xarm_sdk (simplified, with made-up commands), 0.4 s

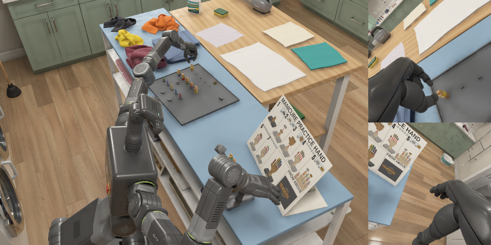R 413 -398 322, 0 0 -100, 100 0 0, 96, tips 15 -12 123, 21 106 124, 4 106 125, -13 107 122, -28 104 102. L 502 775 81, 6 2 -100, -96 -29 -7, 8, tips 15 -30 124, 15 -63 126, 6 -43 75, -10 -40 66, -21 -39 60. Base. Camera 90 -1026 1296, 14 72 -68, 97 -23 -5
right.set_servo_cartesian([412.5, -398.4, 322.3, 179.9, -0.1, 90.0])
right.set_gripper_position(850)
right.move_thumb(15.0, -12.0, 123.1)
right.move_index(21.1, 105.6, 124.2)
right.move_middle(4.0, 106.3, 125.3)
right.move_ring(-12.5, 106.7, 121.6)
right.move_little(-28.1, 104.4, 102.2)
left.set_servo_cartesian([502.1, 774.5, 81.3, -176.2, -0.2, -73.4])
left.set_gripper_position(72)
left.move_thumb(14.8, -30.2, 124.0)
left.move_index(15.1, -63.4, 125.5)
left.move_middle(6.0, -43.4, 74.5)
left.move_ring(-9.8, -39.8, 66.0)
left.move_little(-21.0, -38.6, 59.7)
base.move(0.0, 0.0, 0.0)

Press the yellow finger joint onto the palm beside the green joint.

right.set_servo_cartesian([411.9, -398.4, 322.6, 179.8, -0.2, 90.0])
left.set_servo_cartesian([503.3, 776.1, 78.2, -176.0, 0.0, -73.3])
left.set_gripper_position(73)
left.move_thumb(14.7, -30.3, 124.0)
left.move_index(14.9, -63.2, 125.4)
left.move_middle(6.0, -43.3, 74.6)
left.move_ring(-9.9, -40.0, 65.5)
left.move_little(-21.5, -38.7, 59.0)
base.move(0.0, -0.1, 0.0)
